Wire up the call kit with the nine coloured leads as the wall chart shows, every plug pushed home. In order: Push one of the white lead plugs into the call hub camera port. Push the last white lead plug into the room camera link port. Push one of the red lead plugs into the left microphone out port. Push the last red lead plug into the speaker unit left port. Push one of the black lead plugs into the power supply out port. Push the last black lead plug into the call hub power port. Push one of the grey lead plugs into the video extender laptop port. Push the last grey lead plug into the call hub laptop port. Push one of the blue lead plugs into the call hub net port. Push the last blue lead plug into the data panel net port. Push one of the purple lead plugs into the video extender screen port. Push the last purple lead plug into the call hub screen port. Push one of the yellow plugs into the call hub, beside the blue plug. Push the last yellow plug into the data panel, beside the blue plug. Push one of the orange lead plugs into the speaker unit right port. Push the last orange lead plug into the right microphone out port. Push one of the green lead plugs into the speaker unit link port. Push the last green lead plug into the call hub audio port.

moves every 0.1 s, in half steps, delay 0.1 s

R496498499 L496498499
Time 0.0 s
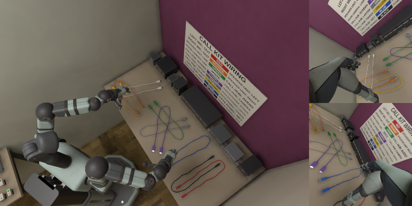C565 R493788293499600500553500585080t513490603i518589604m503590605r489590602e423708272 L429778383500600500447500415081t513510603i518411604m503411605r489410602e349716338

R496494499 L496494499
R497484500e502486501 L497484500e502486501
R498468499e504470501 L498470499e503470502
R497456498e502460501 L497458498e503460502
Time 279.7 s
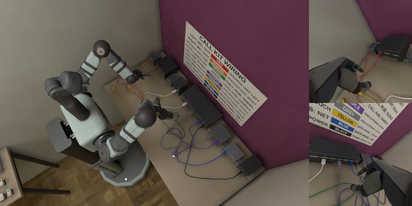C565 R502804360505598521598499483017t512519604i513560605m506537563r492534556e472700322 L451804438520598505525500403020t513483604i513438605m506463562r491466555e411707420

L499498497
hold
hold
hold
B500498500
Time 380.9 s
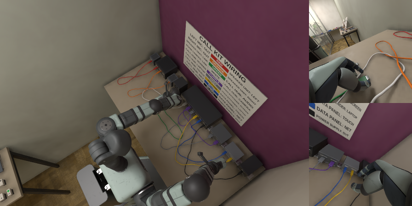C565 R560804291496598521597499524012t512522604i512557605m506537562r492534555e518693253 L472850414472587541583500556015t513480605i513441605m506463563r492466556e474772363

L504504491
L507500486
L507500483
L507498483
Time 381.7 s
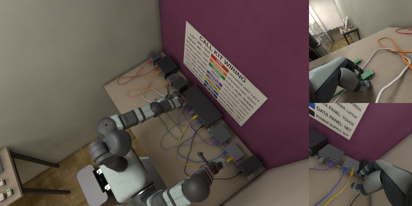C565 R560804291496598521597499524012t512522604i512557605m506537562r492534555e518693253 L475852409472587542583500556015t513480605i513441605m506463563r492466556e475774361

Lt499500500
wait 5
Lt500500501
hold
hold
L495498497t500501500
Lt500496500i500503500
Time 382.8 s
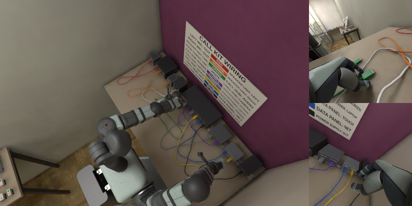C565 R560804291496598521597499524012t512522604i512557605m506537562r492534555e518693253 L475852409472587542583500556015t513479605i513441605m506463563r492466556e475774361

L497496498t500493499i500505500
hold
Lt500494500i500505500
Li501505500
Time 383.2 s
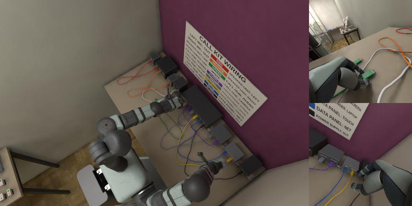C565 R560804291496598521597499524012t512522604i512557605m506537562r492534555e518693253 L475852409472587541583500556008t513474604i513445605m506463563r492466556e476773361

Lt500495498i501507498m500500499r500500499
Lt502482494i503518494m500500497r500500498
Lt503472488i505527488r500500497
Lt503471487i505528487m500500497
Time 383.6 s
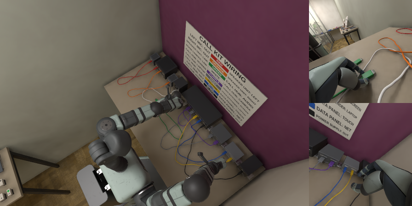C565 R560804291496598521597499524012t512522604i512557605m506537562r492534555e518693253 L475852409472587542583500556005t513473605i513448605m506463561r492466555e476773361

Lm500500497r500500498
Lr500500498
Lm500500497r500500498
Lr500500498
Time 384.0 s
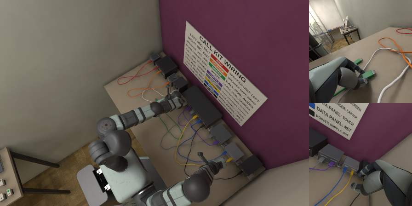C565 R560804291496598521597499524012t512522604i512557605m506537562r492534555e518693253 L475852409472587542583500556004t512472604i514448606m506463558r492466552e476774361

L493496503
L489494509500502500500t504472487m500500498r500500498
L481490521500504500500
L473486533500506500500
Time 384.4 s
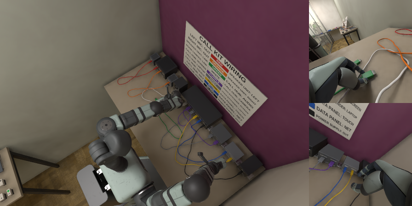C565 R560804291496598521597499524012t512522604i512557605m506537562r492534555e518693253 L474852411473587542584500555004t511472604i514448606m506463555r492466550e475773361

L467476543500514500500m500500498r500499498
L462464549500526500500
L463450552500542500500
L467440553500556500500
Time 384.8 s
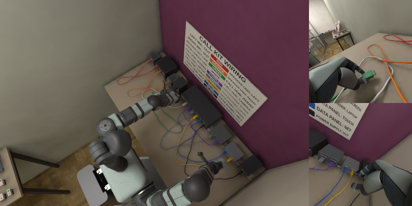C565 R560804291496598521597499524012t512522604i512557605m506537562r492534555e518693253 L467846421479587545591500542004t511472604i514448606m506463553r492465548e474765367

L474444550500564500500m500499499r500499499
L480456549500566500500
L483466547500564500500
L489472546502564501500e477444509
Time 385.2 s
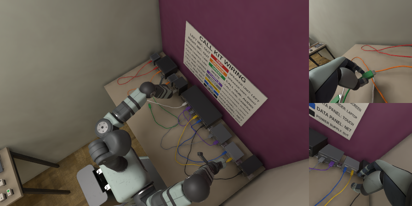C565 R559804291496598521597499524012t512522604i512557605m506537562r492534555e518693253 L464835433503587549600500495004t511472604i514448606m506462552r492464547e468742376

L492478545502566501500e476456511
L497486544500566500500e474466514
L503498543500564500500
L510508540501562498500
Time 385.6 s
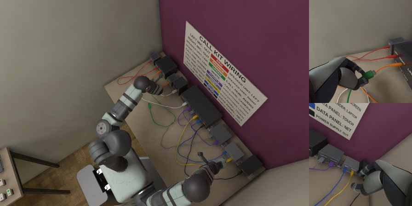C565 R560804291496598521597499524012t512522604i512557605m506537562r492534555e518693253 L464832443526587542585500448004t511472604i514448606m506462552r492464547e462732379

L514520533501552498500
L517530528500540500500
L517534521500524500500
L514534512
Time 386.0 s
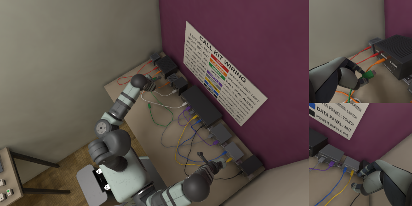C565 R559804291496598521597499524012t512522604i512557605m506537562r492534555e518693253 L467837450539587531562500422004t511472604i514448606m506462552r492464547e458734383

L509526504
L504514501
L501504498
hold
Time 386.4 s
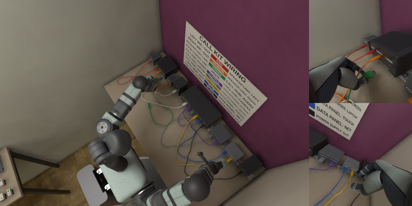C565 R560804291496598521597499524012t512522604i512557605m506537562r492534555e518693253 L470842451540587530561500421004t511472604i514448606m506462552r492464547e458740384

hold
L498498499
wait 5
L508498503500496500500
L518498509500490500500
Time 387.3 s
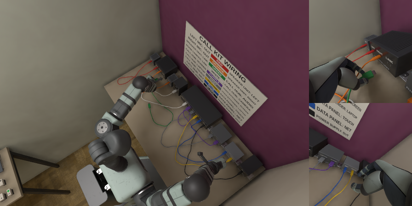C565 R559804291496598521597499524012t512522604i512557605m506537562r492534555e518693253 L470842451539587531561500421004t511472604i514448606m506462552r492464547e458740384

L527498513501486498500
L531498515501484498500
L524496514500488500500
L516496508
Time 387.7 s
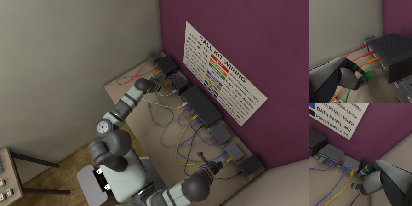C565 R560804291496598521597499524012t512522604i512557605m506537562r492534555e518693253 L476843455537586534569499428004t511472604i514448606m506462552r492464547e460744383

L508496503
L500498500
hold
L498498499
hold
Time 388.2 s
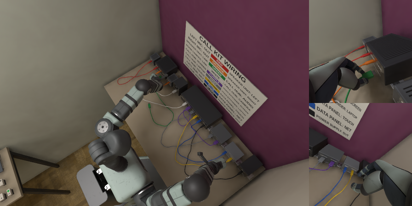C565 R560804291496598521597499524012t512522604i512557605m506537562r492534555e518693253 L477842456536587535570500428004t511472604i514448606m506462552r492464547e461746383

hold
L499498497
hold
hold
L501498498
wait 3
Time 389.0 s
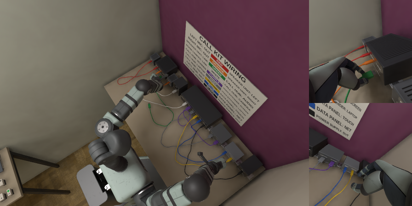C565 R560804291496598521597499524012t512522604i512557605m506537562r492534555e518693253 L477842456536587535570500428004t511472604i514448606m506462552r492464547e461746383

hold
L503498499501498498500
L506498502501496498500
L509498504501496498500
L511496505
L511498505
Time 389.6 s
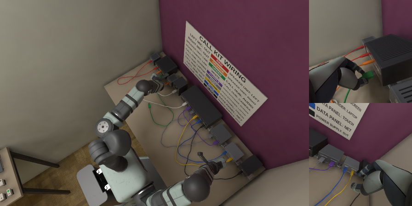C565 R560804291496598521597499524012t512522604i512557605m506537562r492534555e518693253 L479842457536586536571499430004t511472604i514448606m506462552r492464547e462748382

L509498504
L508496503
hold
L504498501
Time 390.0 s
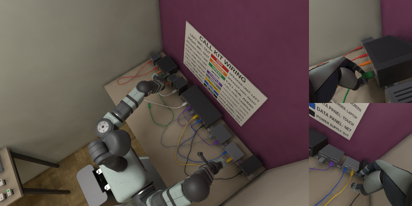C565 R559804291496598521597499524012t512522604i512557605m506537562r492534555e518693253 L480842458536586536572499430004t509471604i514448606m506462552r492464547e462749382

Lt508472487
hold
hold
L506498502t509468484i506532483
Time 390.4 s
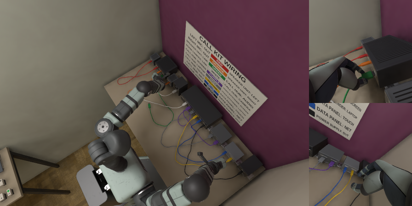C565 R559804291496598521597499524012t512522604i512557605m506537562r492534555e518693253 L480842458536586536572499430004t509471604i514448606m506462552r492464547e462749382

L509498501t509467483i506533482
L513496502i506533481
L517496504t509467482
L520496506
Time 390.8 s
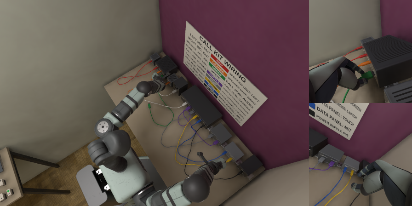C565 R559804291496598521597499524012t512522604i512557605m506537562r492534555e518693253 L481842458535586536572499431004t509471604i513448605m506462552r492464547e462750382

L522498507
L524498507
L526498508
L526498508t511469484
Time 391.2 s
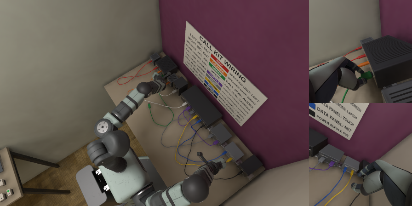C565 R559803291496598521597499524012t512522604i512557605m506537562r492534555e518693253 L482842459535587536572500431003t508470603i513447606m506462552r492464547e463751381

Lt509469484i507535481
hold
hold
L517496499
